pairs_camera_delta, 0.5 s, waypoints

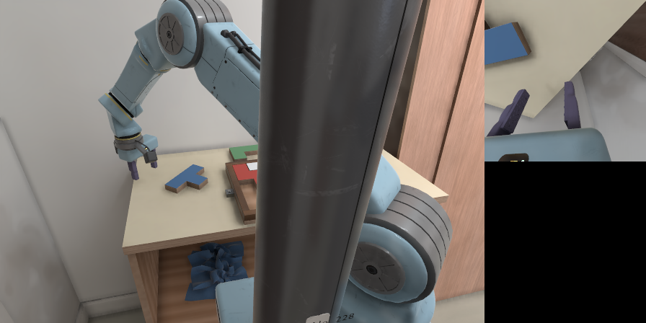R -286 34 790, 1 87 49, -48 44 -76, 60. Base. Camera 486, 0 -87 -49

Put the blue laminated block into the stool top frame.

position x=-1 y=+1 z=+0 rotation rx=+0.0 ry=+0.0 rz=-0.1 | base forward=+1 left=-118 turn_left=-0.1
